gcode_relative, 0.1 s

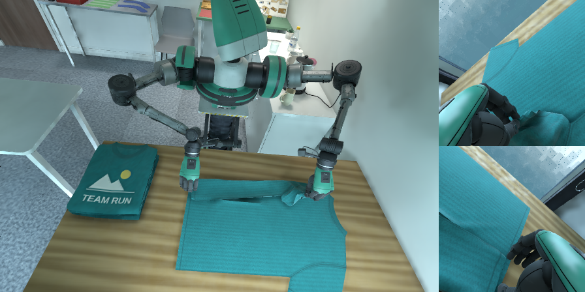R 501 -121 70, -1 -1 -100, 100 0 -1, 39, tips 15 20 124, 21 74 125, 4 74 125, -12 75 122, -27 77 109. L 535 352 121, -14 1 -99, -99 -1 14, 0, tips 17 -47 121, 22 -58 126, 3 -54 124, -13 -51 122, -27 -53 109. Base. Camera 926 -80 829, -64 6 -76, -2 99 10

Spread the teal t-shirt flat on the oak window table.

T1 G91 G1 X0.0 Y0.0 Z0.0 A0.0 B0.0 C0.0 S39.7
T2 G91 G1 X6.8 Y0.5 Z-7.7 A0.0 B0.6 C0.0 S0.0
